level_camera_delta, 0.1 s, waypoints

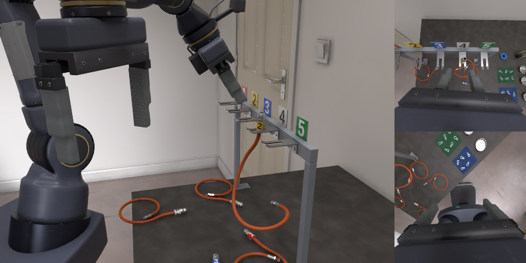R -103 117 344, 0 100 0, -45 0 -89, 110. L 76 146 645, 50 86 9, 13 2 -99, 42. Camera 525, -1 33 94, 100 3 0

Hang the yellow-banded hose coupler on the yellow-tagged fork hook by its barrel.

R499500500 L516511492499492491500
